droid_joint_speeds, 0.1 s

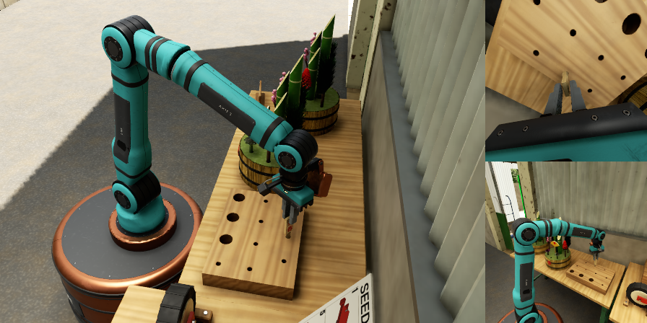R joints 31 5 106 0 70 -73, 600 -320 133, 0 0 -100, -67 74 0, 16. Camera 525 -1152 971, -5 79 -62, 100 6 0

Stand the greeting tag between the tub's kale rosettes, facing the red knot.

[0.00, 0.00, 0.00, 0.00, 0.00, 0.00, 0.85]
